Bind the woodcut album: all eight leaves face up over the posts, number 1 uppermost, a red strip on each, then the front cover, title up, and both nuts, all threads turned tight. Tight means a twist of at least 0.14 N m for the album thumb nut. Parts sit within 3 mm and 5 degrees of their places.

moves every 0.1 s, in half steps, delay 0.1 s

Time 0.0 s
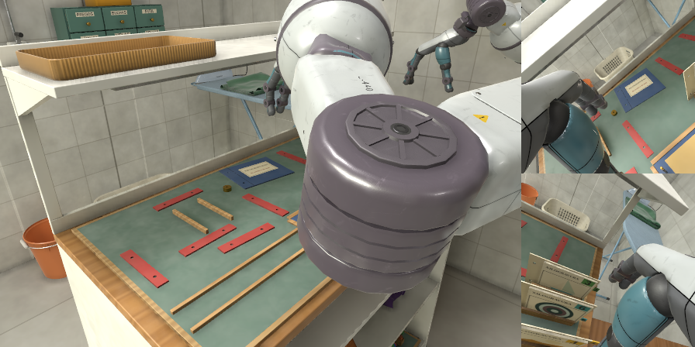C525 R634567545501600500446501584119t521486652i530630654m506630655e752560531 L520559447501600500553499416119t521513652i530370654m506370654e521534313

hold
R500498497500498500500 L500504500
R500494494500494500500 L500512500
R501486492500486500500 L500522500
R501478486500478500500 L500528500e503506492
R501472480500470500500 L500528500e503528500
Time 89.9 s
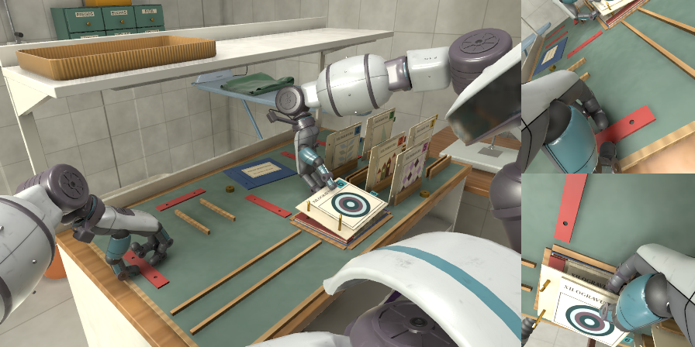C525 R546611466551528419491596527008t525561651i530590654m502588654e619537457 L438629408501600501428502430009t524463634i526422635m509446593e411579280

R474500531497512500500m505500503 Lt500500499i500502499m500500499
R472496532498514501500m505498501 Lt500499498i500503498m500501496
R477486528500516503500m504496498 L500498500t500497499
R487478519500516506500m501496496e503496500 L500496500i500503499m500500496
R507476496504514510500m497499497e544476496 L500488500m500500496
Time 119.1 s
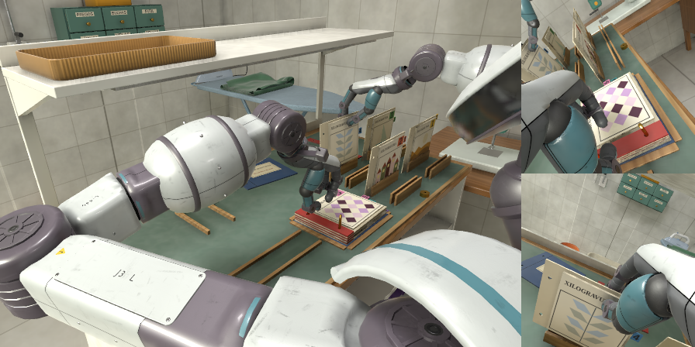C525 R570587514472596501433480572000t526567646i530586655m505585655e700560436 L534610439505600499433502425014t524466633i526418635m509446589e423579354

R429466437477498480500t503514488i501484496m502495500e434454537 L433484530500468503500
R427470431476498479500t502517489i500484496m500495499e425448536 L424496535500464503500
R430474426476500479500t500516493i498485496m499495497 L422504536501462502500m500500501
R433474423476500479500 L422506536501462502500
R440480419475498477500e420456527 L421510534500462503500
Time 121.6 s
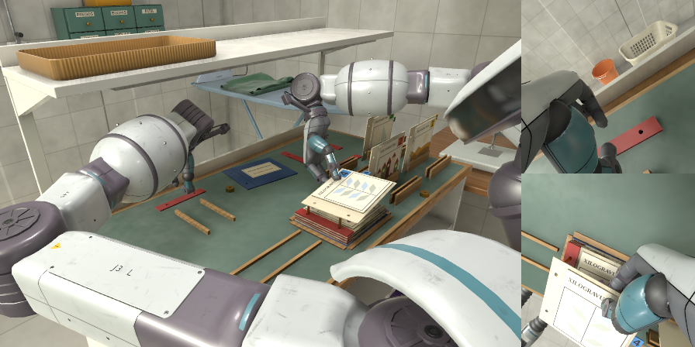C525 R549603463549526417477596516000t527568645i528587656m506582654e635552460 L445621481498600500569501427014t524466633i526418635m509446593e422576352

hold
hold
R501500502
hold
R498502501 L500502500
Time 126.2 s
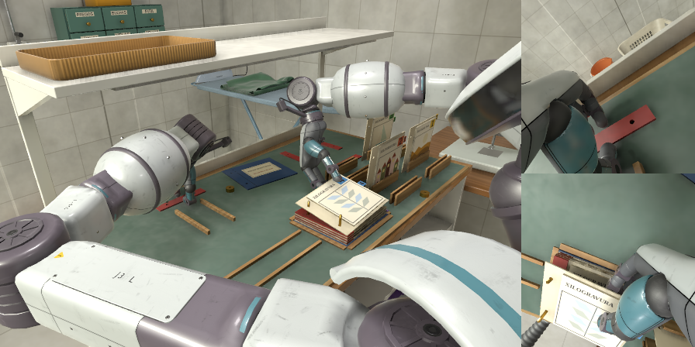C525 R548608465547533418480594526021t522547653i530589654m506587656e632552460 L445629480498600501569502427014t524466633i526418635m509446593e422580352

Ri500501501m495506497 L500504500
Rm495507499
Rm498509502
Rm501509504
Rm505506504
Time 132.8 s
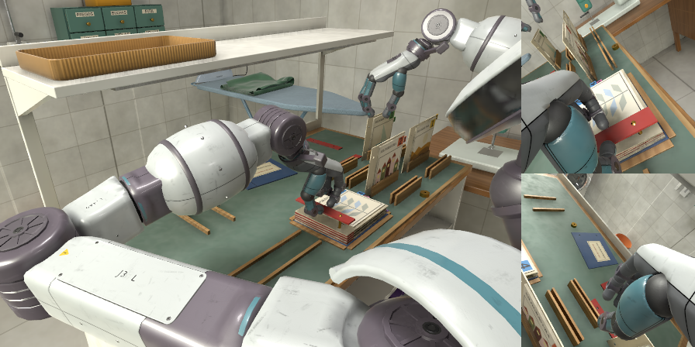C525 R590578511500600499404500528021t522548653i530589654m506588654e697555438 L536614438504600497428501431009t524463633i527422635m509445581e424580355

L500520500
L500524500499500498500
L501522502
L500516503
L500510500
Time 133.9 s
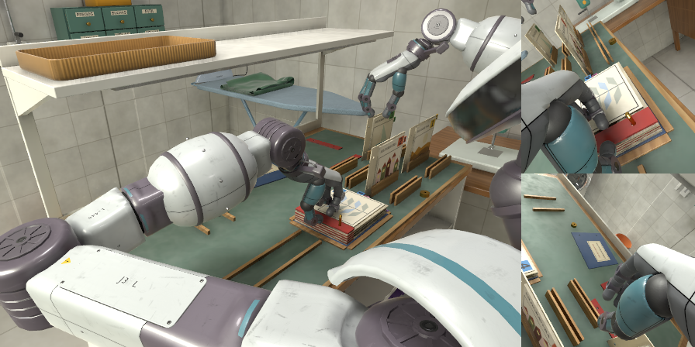C525 R590578511500600499404500528021t522548653i530589654m506588654e697555438 L536620438505600497428501431009t524463634i527423635m509445581e424584354

Lt500502500i500498500
hold
Lt500503500i499496500
Lt500502500
Li499497500
Li500498501
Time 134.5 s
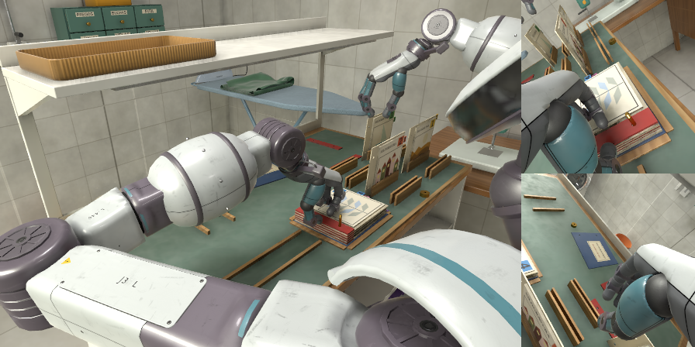C525 R590578511500600499404500528021t522548653i530589654m506588654e697555438 L536620438505600497428501431013t524466634i526419635m509445581e424584354

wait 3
L500500500
L500494500
L500482500
L502468499m500500503e498476504
L506454495m500500507
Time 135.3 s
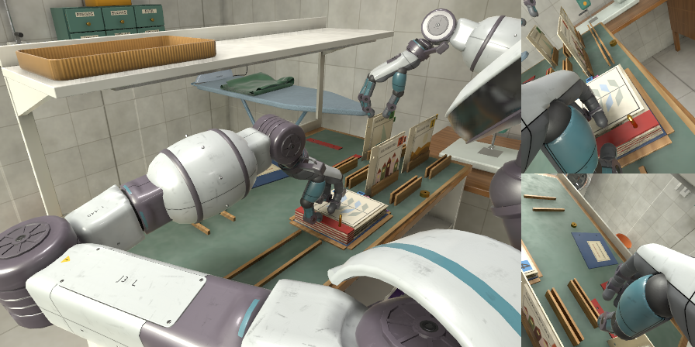C525 R590578511500600499404500528021t522548653i530589654m506588654e697555438 L536618438505600497428502431015t524466634i526417636m509445581e424584354

L514446488m500500508
L523454477t500499500m500500507
L529468469m500500505
L526484472
L520494480
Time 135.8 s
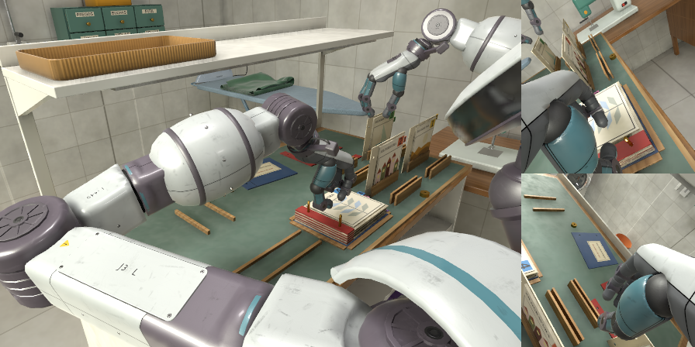C525 R590578511500600499404500528021t522548653i530589654m506588654e697556438 L542607432505600497428501431014t524466634i526417636m509446592e425576357

L511500491m500500501
hold
hold
hold
B500498500
B501495500
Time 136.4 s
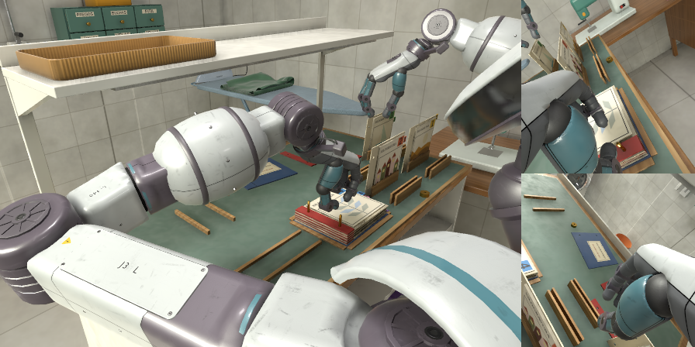C525 R590578511500600499404500528021t522548653i530589654m506588654e697556438 L543607431505600497428501431014t524466634i526417636m509446593e425576357

B502492500
B502488500
B503485499
B504482499
B504479499
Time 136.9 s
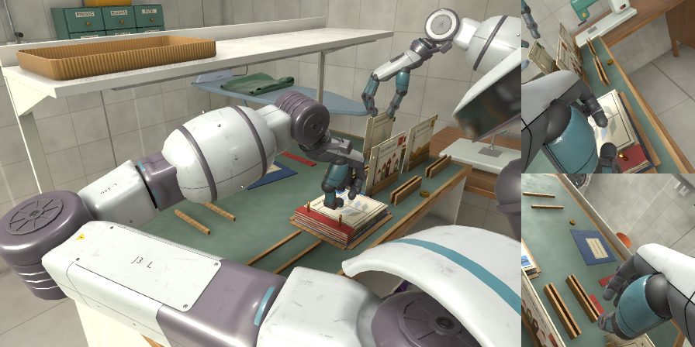C525 R595578514500600499404501528021t522548653i530589654m506588654e703556442 L548607434505600497428501431014t524466634i526417636m509446593e431576362

B505475500
B505473500
B506470499
B506468499
B507466499
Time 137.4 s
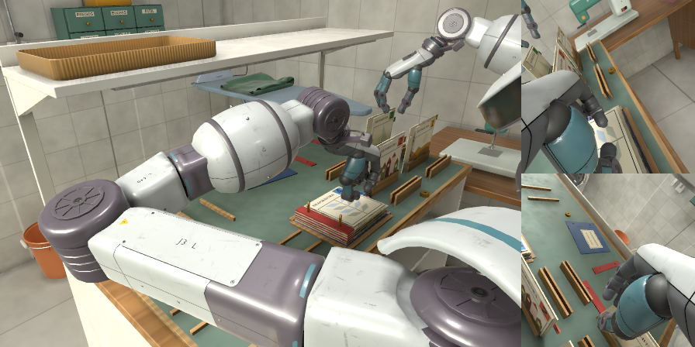C525 R607578522500600499404501528021t522548653i530589654m506588654e716556450 L560607442505600497428501431014t524466634i526417636m509446593e443576371

B507465499
B507463499
B507462499
L502500499 B508461499
B508460499
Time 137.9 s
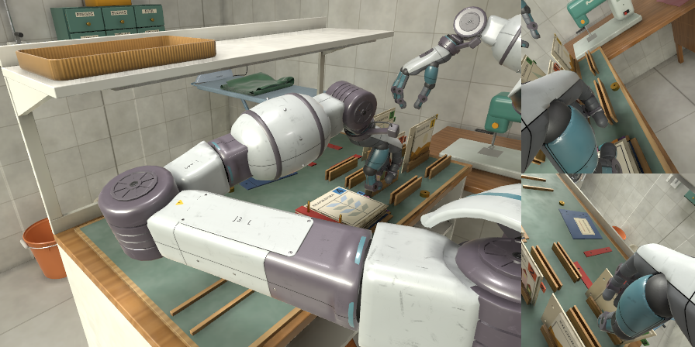C525 R622578532500600499404500529021t522548653i530589654m506588654e729556459 L575607453505600497427501431014t524466634i526417636m509446593e456576380

B508460499
B508460499
B508460499
B508461499
B507462499
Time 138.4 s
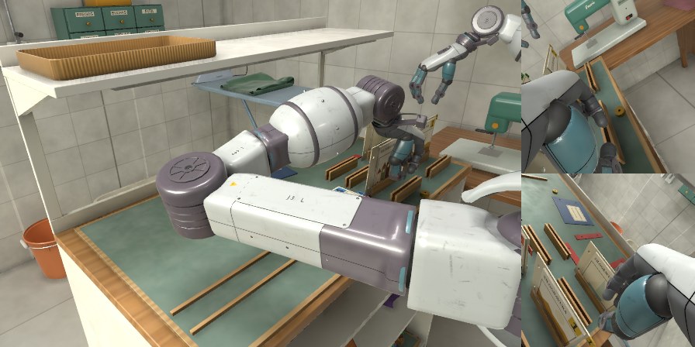C525 R641578545500600499404500529021t522548653i530589654m506588654e747556471 L594607465505600497427501432014t524466634i526417636m509446593e474576393

B507463499
B507464500
B507466500
B506468499
B506471499
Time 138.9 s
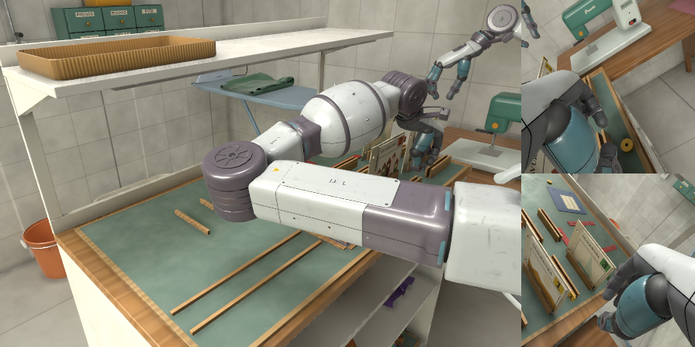C525 R659578557500600499404500529021t522548653i530589654m506588654e767556483 L612607477505600496427501432014t524466634i526417636m509446593e494576407

B505474499
B505476499
R499500498 B504479499
B504482500
B503485500
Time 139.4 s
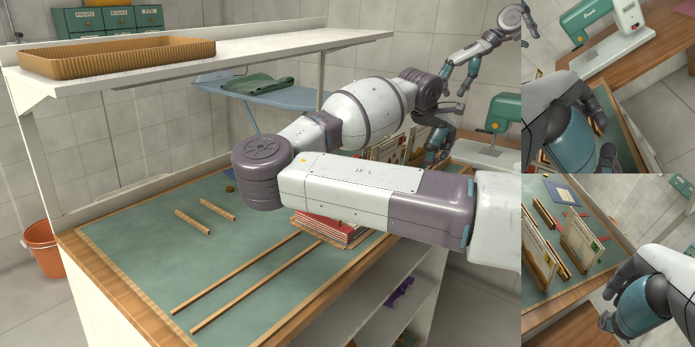C525 R671579564500600499404500530021t522548653i530589654m506588654e778556490 L623607485505600496427501432014t524466634i526417636m509446593e504576414

B502488500
B501492500
B501495500
hold
hold
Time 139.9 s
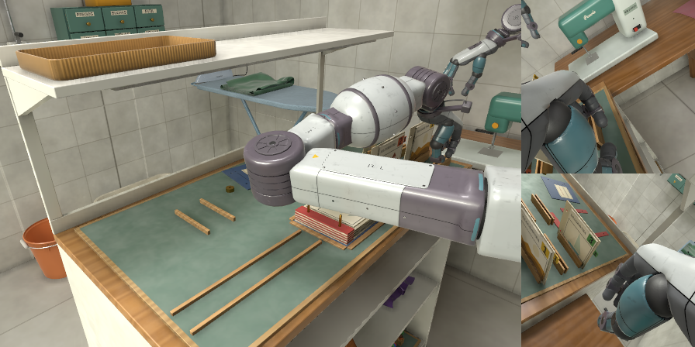C525 R675578567500600499404500530021t522548653i530589654m506588654e781556492 L627607488505600496427501432014t524466634i526417636m509446593e508576416

hold
hold
L500500500
hold
hold
hold
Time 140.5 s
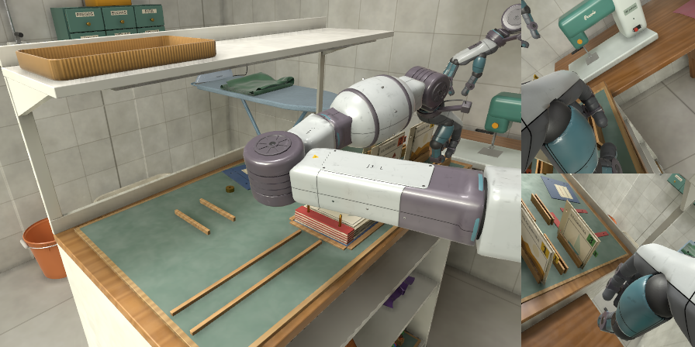C525 R675579567500600499404500530021t522548653i530589654m506588654e781556492 L627607488505600497427501432014t524466634i526417636m509446593e507576416

R489500496500502503500 L493492501
R475500495500506503500 L483482505
R451502490500512506500 L467464511
R427502487499516511500 L449450515
R408502482500520516500e484498512 L435438520501500502500
R397504479499522517500e478492514 L426436525
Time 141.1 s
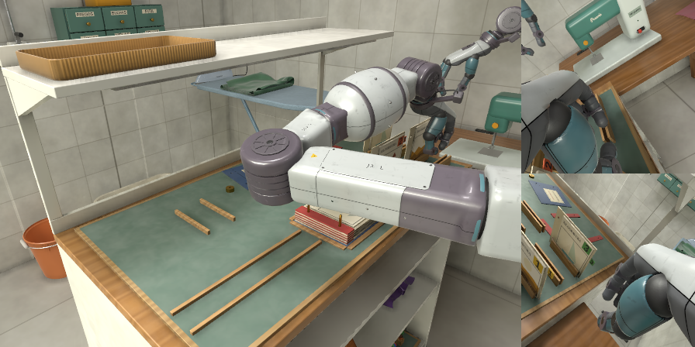C525 R662579565494600499408495539021t522548653i530589654m506588655e778556495 L619598490505600497427501432014t524466634i526417636m509446593e505573411

R394504476499524517500e470488518 L421442532
R392506477499526517500e467494521 L415458537
R391502479500526518500e463490522 L415482543501500502500
R392506477500524518500e457492524 L418510546
R397510479500522518500e454490524 L425540545
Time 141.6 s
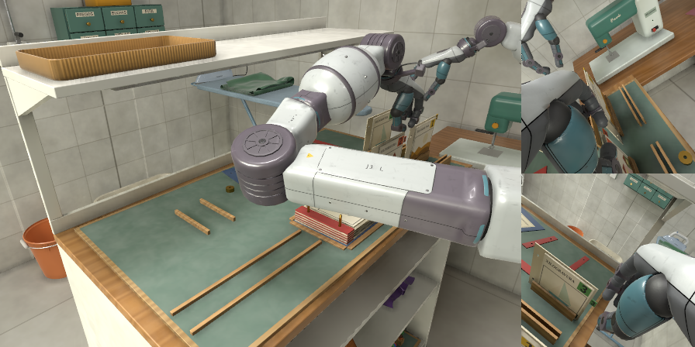C525 R634580559480598501421483559021t522548653i530589654m506588655e767553501 L598588500504600498426502432014t524466634i526417636m509446593e502572405

R403514481499522517500 L430558545501498502500
R426520485501518513500 L437572547e498528491
R447526488501512510500 L441574549503500503500e499528493
R473524494 L445570553e504528505
R490518498500502503500 L446566560e509528516
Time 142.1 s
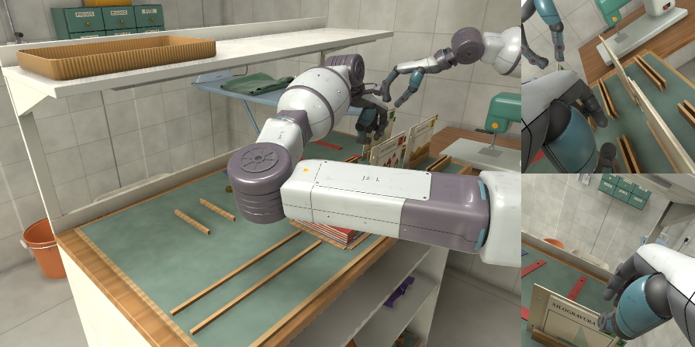C525 R614584556470595505433475570021t522548653i530589654m506588655e759552505 L581602511504600498427502432014t524466634i526417636m509446593e501578403

R498510501 L446554571
L448540580
L454528588503498503500
L463522594e534502563
R503500500 L471512600503500503500e542494572
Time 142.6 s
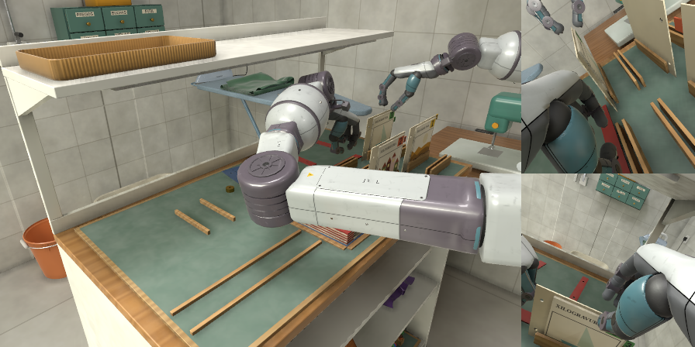C525 R612586555469595505434474570021t522548653i530589654m506588655e758553506 L566616533503600499427502432014t524466634i526417636m509446593e508585416

L477506605e551492583
L487500607503500503500e559490586
L496496607e568486590
L501488608e576478590
L506488604
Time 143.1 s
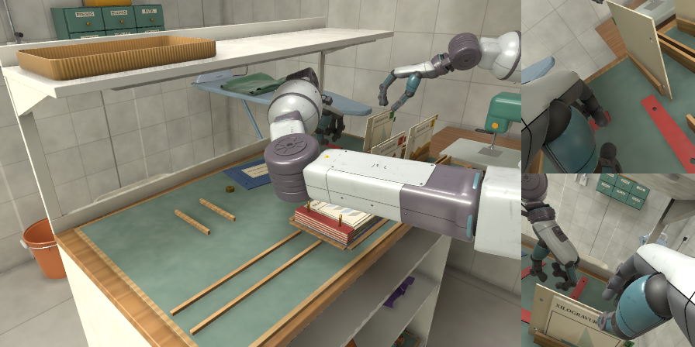C525 R613586555469595505434474570021t522548653i530589654m506588655e758553506 L562617557503600499427501432014t524466634i526417636m509446593e520583434

R500500500 L508494591504498505500
L509504574
L505518549
L505528527
L502526511
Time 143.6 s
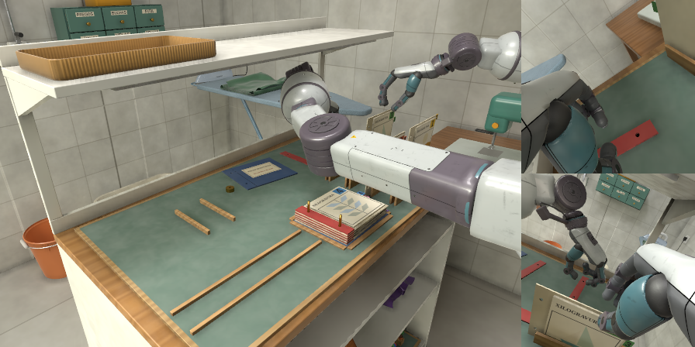C525 R613586555469595505434474570021t522548653i530589654m506588655e758553506 L563618579501600500427501432014t524466634i526417636m509446593e540579453

L501518504
L501508502
hold
hold
hold
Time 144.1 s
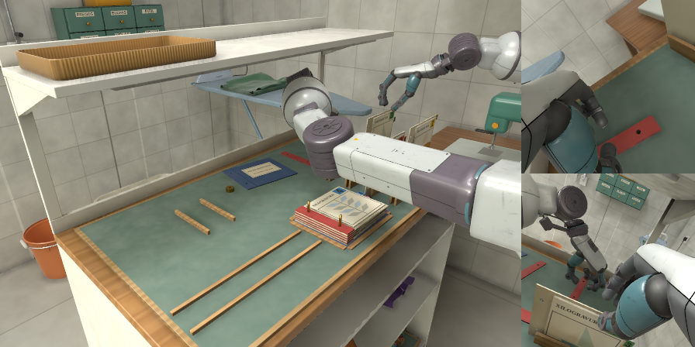C525 R613586555468595505434474570021t522548653i530589654m506588655e758553506 L563622580501600501427501432014t524466634i526417636m509446593e541581454

R498504501 L499504498
R498510501 L497510497
R497518500 L496518498
R497524500 L494520500
R498532501 L494522500
R498534501 L497520500e495506494
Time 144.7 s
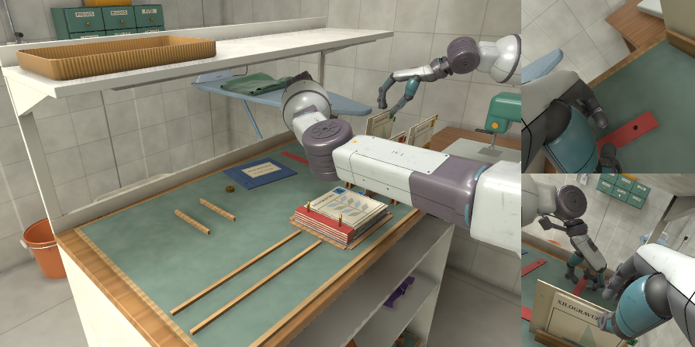C525 R612590555469595505434474570021t522548653i530589654m506588655e758555506 L562626580501600501427501432014t524466634i526417636m509446593e541583453

R500532500 L499514498e496502495
R500528500 L500506500e499502496
R501518502 L500502500502500499500e499500498
R500516500 Le497502497
hold
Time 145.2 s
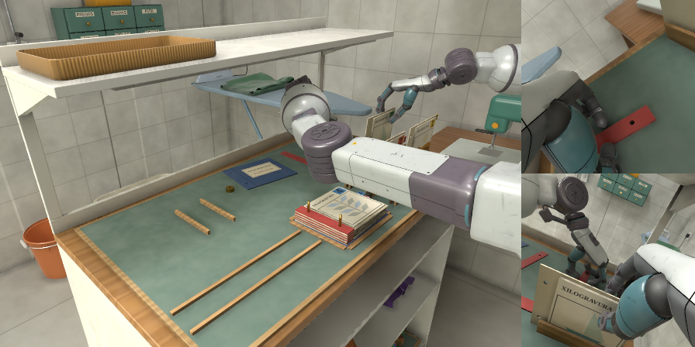C525 R612597555469595505434474570021t522548653i530589654m506588655e758559506 L562628580501600501427502431013t524466634i526418635m509446593e540584453

hold
hold
Li499500500
Rt503516493i500493500m500496500
Rt505523490 Lt499501500
Rm500496500 Lt500501499
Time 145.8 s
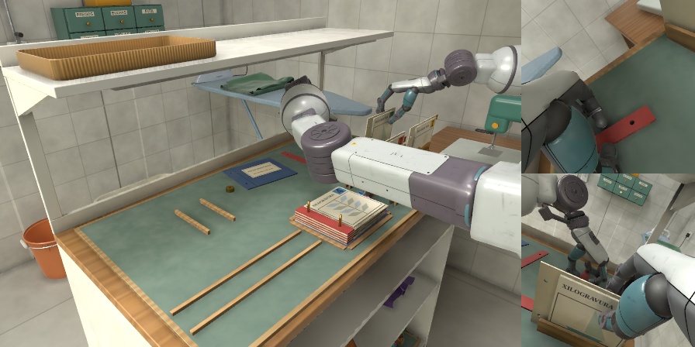C525 R612598556468595505434474570004t524560649i530585654m506586655e758559506 L562628580501600502427502431013t524466634i526418635m509446593e540584452

Rt502512494i500497500
Rt503515492i500494500m500498500
Rt504519488i500490500m500497500
Rt504523485i500488499m500495499 Lt500500501
Rt504524482i500485497m499493497
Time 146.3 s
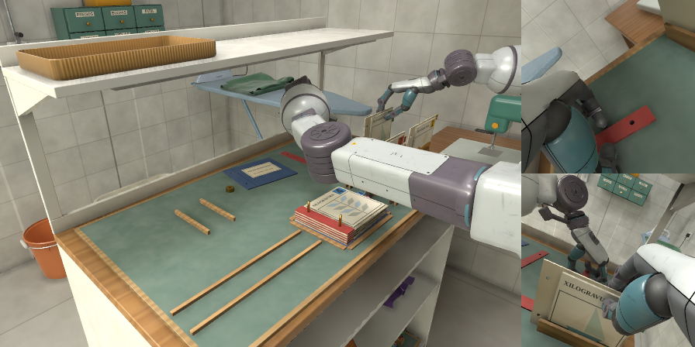C525 R612598556468595505434474570000t526568645i530587656m506586656e758559506 L562628580501600502427502431014t524466633i526418635m509446593e540584452

Rt504524483i500483496m500490496
Rm500488495
hold
Li500501500
Rt500502499m501497499
Rt500502500m501495499 Lt500498500i500502500
Rt499502501m501493499 Lt500495500i501505500
Rt499505499m501492498
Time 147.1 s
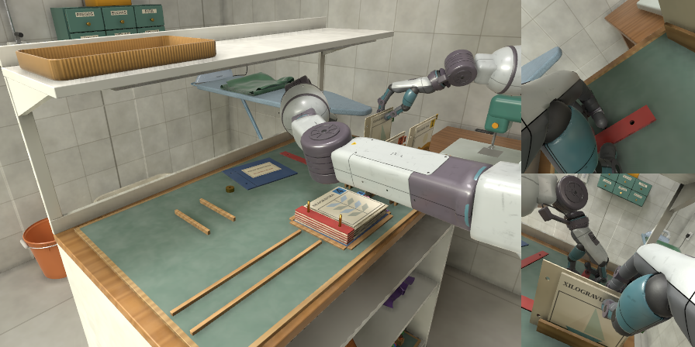C525 R612598556468595505434474570000t526566646i530585656m506585655e759559506 L562628580501600502427502431013t524466633i526419635m509446593e540584452

Rt499509497m500492497 Li501505500
Rt499512494 Lt500503500i499500500
Lt500500499i500502499m500500499
Lt500499498i500503498m500501496
Lt500497499
Li500503499m500500496
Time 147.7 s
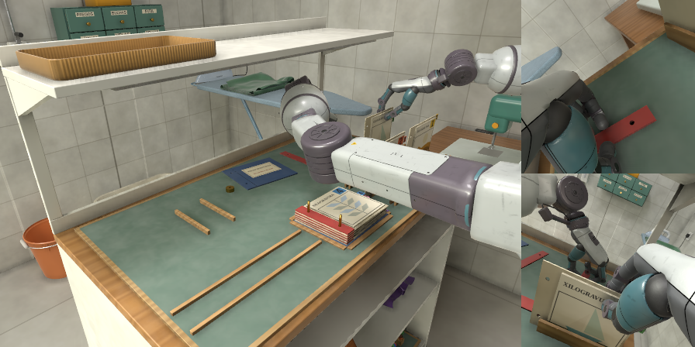C525 R612598556468595505434474570000t526566647i530585656m506585655e758559506 L562629580501600502427502431009t524464633i526423635m509446590e540584452

Lm500500496
Lm500500496
L500500500t501497499i501504499m500500496
L500496500m500500496
L499486498
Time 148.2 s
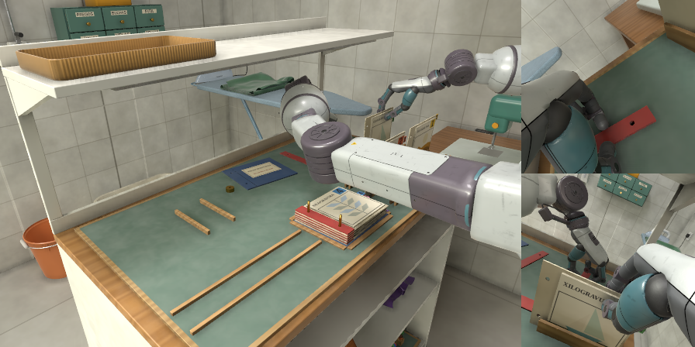C525 R612598556468595505434474570000t526566647i530585656m506585655e758559506 L562628580501600502427502431009t524464633i526423635m509446584e540584452

L498474494500498500500t500496499m500499497
L493466483500496500500
L487462464500494500500
L476466439500492500500
L467472417500488500500
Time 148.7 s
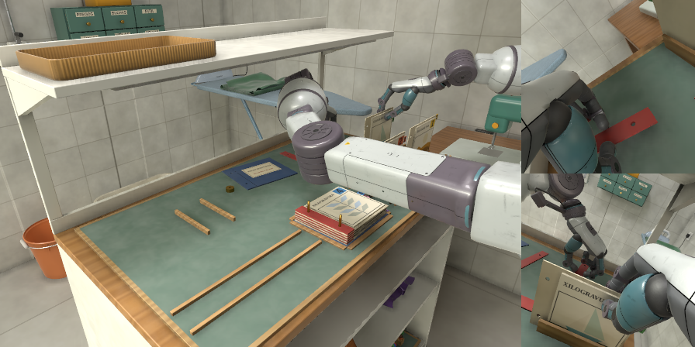C525 R612598556468595505434474570000t526566647i530585656m506585655e758559506 L560621574501600502430502429009t524464634i527423635m509445581e534582448

L462478405499486498500e409498402
L463480400499484498500
R500496500 L463482397499484498500
R500486500 L463484397499486498500
R497468497 L463486397499486498500e439496394
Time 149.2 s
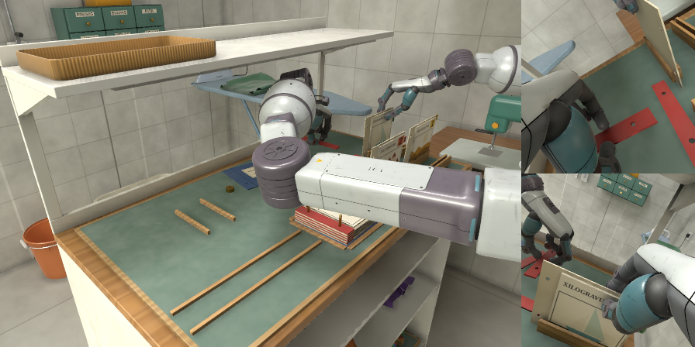C525 R612597556468595505434474570000t526566647i530585656m506585655e758559506 L550615549500600502440502420009t524464634i527423635m509445581e512582423

R491454492 L466488394499486498500e446492396
R476446479499500498500 L467490393499486498500e452490393
R460446463496500495500 L467494393499486498500
R441452448495500494500e448458514 L469496394497486497500
R429462437495500494500e435452514 L470496393496484498500
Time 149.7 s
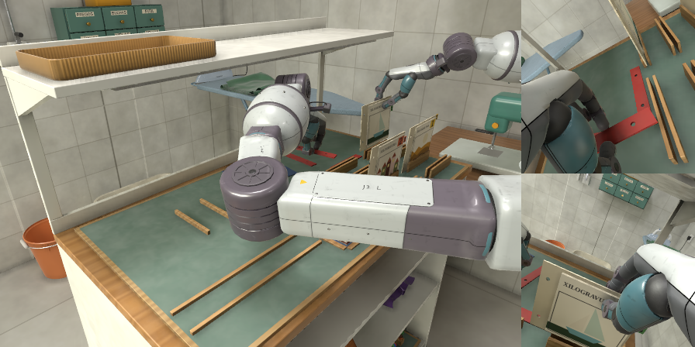C525 R606585550470595503433477571000t526566647i530585656m506584655e754553507 L542613521500600503451502413009t524464634i527423635m509445581e498580394

R421468428493500492500 L469494394497484500500
R421472425491500492500 L467492393499486498500
R420476424491500492500e414460511 L466488394499486498500
R419480425491500492500e409460508 L463486397497486500500
R417484424489500491500e406462505 L461484398497484500500
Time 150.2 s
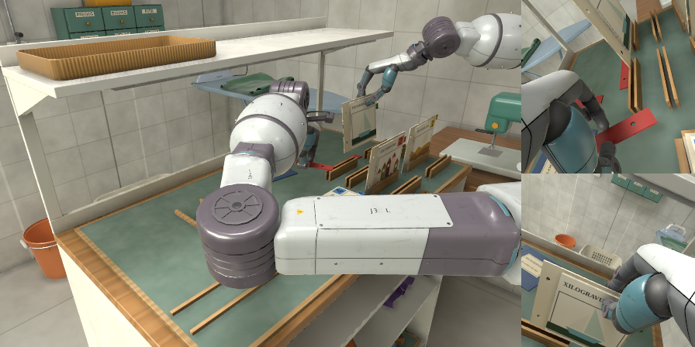C525 R585578531476597496432486572000t526566647i530585656m506584655e734542511 L533611493500600502464502407009t524464634i527423635m509445581e492578364

R419488425488498489500e401466502 L461486398499484498500
R419490425488498489500e400468498 L461484398499486498500
R419492422488500489500e396472493 L461484398499486498500
R419494422487500488500e394474489 L460484400498484501500
R419496422484498485500e391478484 L460484400498484501500
